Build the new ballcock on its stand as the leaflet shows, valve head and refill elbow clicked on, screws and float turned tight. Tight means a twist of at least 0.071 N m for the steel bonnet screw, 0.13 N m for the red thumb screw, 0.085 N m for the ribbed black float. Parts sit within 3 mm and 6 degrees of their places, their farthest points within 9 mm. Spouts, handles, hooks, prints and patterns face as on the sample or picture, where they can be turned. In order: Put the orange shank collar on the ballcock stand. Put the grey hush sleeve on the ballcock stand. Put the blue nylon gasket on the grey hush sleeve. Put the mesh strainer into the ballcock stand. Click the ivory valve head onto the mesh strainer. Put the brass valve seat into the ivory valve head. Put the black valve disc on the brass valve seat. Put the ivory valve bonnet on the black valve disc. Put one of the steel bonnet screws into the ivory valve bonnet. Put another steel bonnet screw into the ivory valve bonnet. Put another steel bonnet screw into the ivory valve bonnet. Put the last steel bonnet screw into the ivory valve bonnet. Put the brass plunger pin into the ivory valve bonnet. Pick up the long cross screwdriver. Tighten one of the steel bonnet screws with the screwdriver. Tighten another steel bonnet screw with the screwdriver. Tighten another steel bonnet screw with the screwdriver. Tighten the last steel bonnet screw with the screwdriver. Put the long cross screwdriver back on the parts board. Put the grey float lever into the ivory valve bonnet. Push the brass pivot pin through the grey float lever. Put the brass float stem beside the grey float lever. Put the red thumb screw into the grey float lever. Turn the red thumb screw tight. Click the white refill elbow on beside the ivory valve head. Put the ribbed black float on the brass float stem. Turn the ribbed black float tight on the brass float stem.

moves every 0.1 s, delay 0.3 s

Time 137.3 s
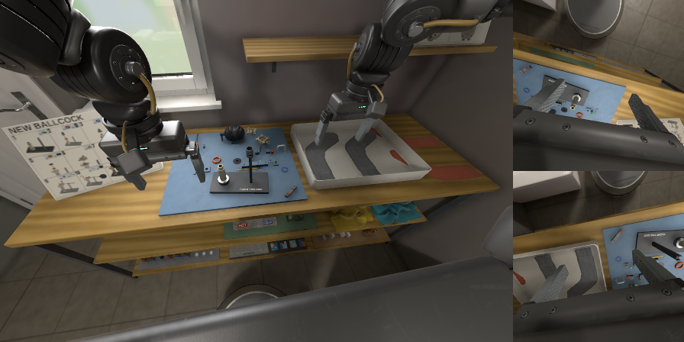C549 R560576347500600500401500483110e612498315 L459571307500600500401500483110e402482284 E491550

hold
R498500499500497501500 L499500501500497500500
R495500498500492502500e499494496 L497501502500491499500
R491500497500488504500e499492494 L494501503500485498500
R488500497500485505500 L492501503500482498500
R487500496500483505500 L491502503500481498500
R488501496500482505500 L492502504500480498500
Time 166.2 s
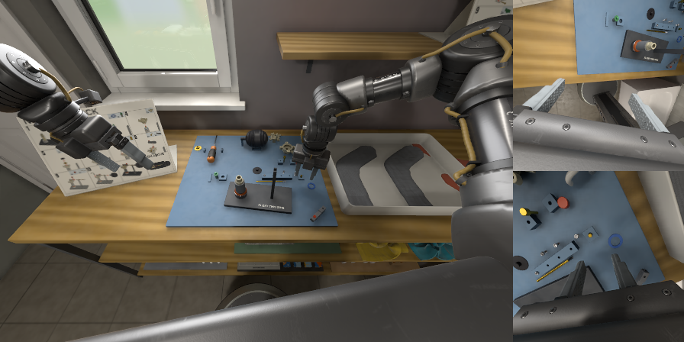C549 R550626355501600502594500465045e599526336 L427577322530595505594471481110e365507271 E491550

hold
hold
hold
R501500500
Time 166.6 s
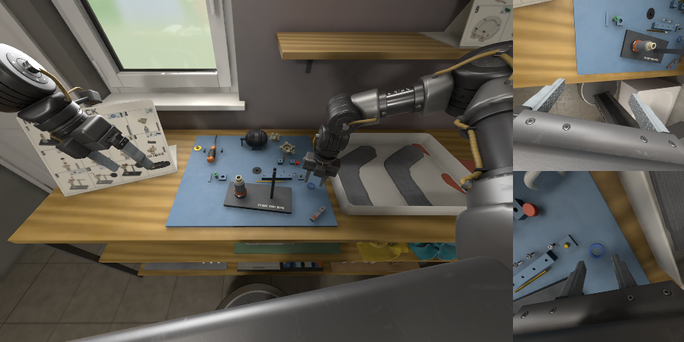C549 R557632352500600500594500465045e606531334 L427577322530595505594471481110e365507271 E491550

hold
hold
hold
R501506503
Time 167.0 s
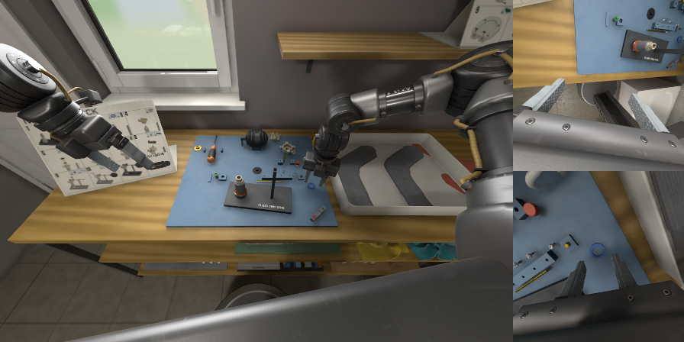C549 R557631352500600500594500465045e606531334 L427577322530595505594471481110e365507270 E491550

R502513505
R502515505
R502513504
R501510502
R500508500
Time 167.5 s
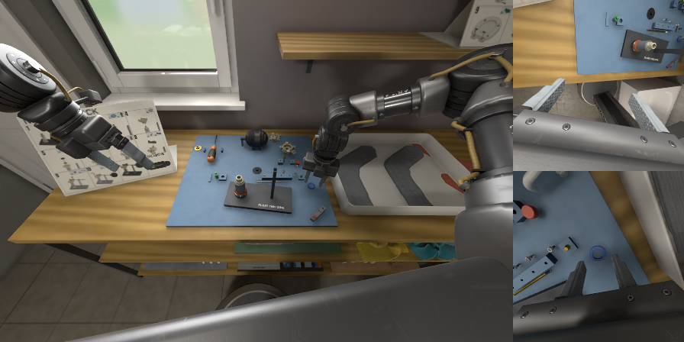C549 R558634354500600500594500465045e606532334 L427577322530595505594471481110e365507271 E491550

hold
R500501500
hold
hold
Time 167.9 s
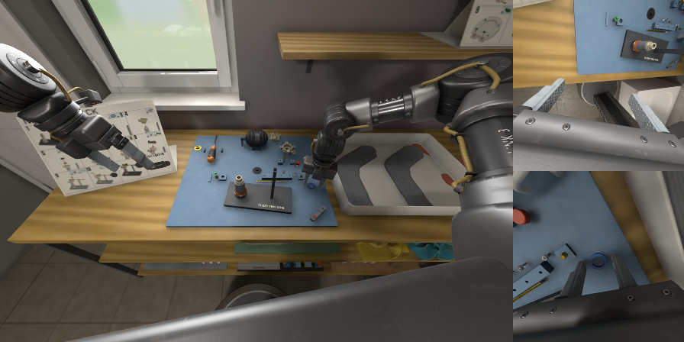C549 R558639355500600500594500465045e605536335 L427577322530595505594471481110e365507271 E491550

R500501500
R500502500
R500503500
R500503499
R500503499
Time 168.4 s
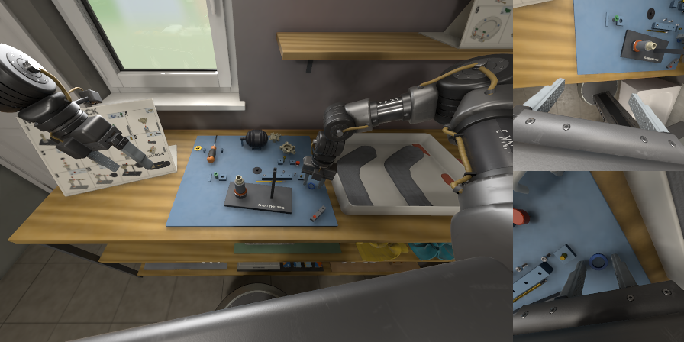C549 R558639355500600500594500465045e605536335 L427577322530595505594471481110e365507271 E491550

R500503500
R500500500
hold
hold
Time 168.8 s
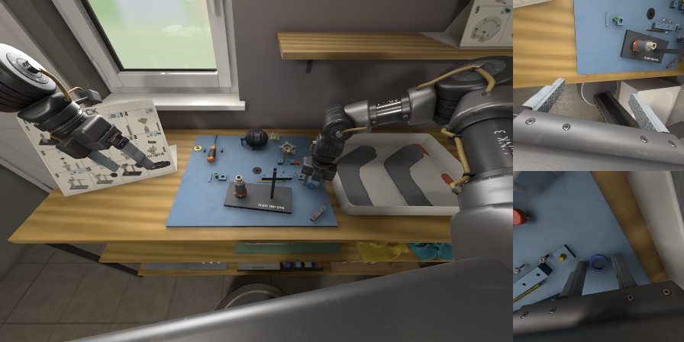C549 R558640355500600500594500465044e605537335 L427577322530595505594471481110e365507271 E491550

hold
hold
hold
R500500500500500500496
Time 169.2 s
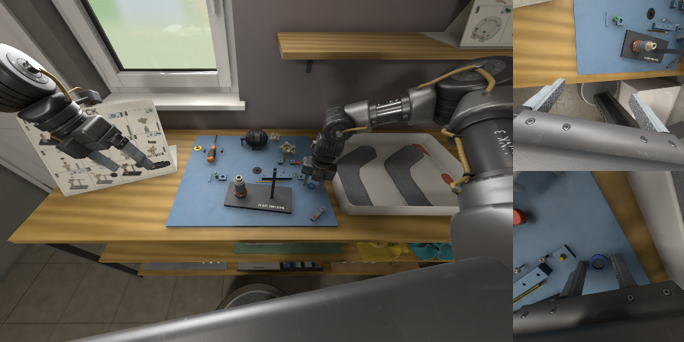C549 R558640354500600500594500465045e605537335 L427577322530595505594471481110e365507270 E491550

hold
hold
R501500500500500500496
hold
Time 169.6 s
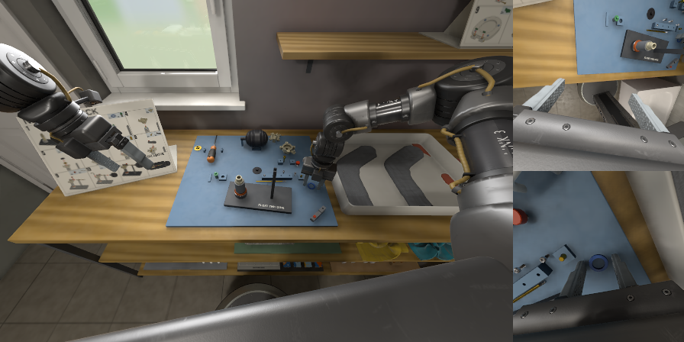C549 R558640355500600500594500465044e605537335 L427577322530595505594471481110e365507271 E491550

R500500500500500500496
hold
R500500500500500500496
hold
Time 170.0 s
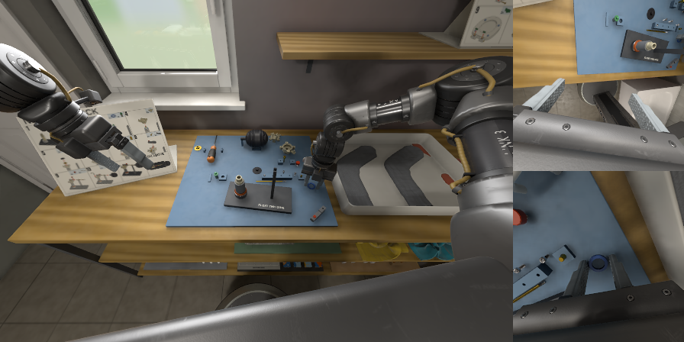C549 R558640355500600500594500465033e605537335 L427577322530595505594471481110e365507271 E491550

R500500500500500500496
hold
R500500500500500500496
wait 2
R500489500
R498479500
R489473505
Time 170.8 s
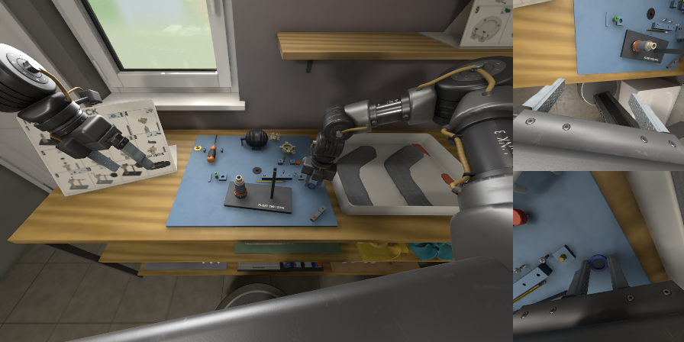C549 R558640355500600500594500465031e605537335 L427577322530595505594471481110e365507271 E491550

R477474510
R464475512499501499500
R454476510
R449477506500501500500e455485510
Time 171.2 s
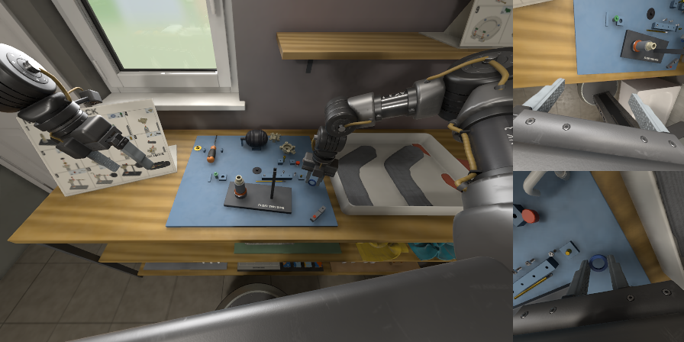C549 R556633355500600500594500465031e605533335 L427577322530595505594471481110e365507271 E491550

R448478502e456484507
R449480497
R448480495
R448482493
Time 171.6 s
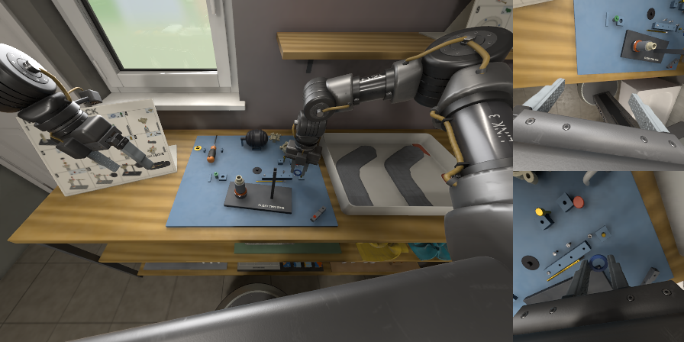C549 R539623359501600500593499464031e590526339 L427577322530595505594471481110e365507270 E491550

R448483490500501500500
R448484486
R449485482
R452488477e459492493
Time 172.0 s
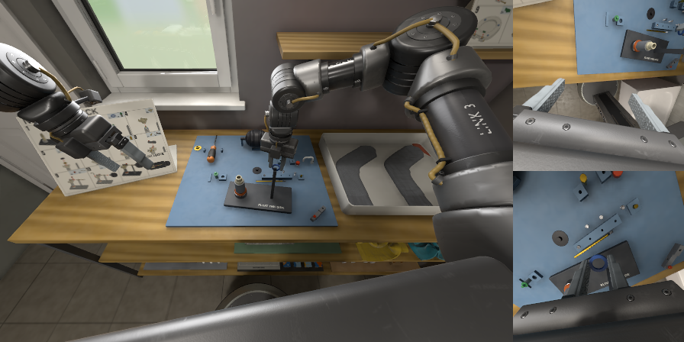C549 R518615357500600500593500464031e571522340 L427576322530595505594471481110e365507271 E491550

R458492475e463493492
R470499479500501501500
R483505485
R494507492
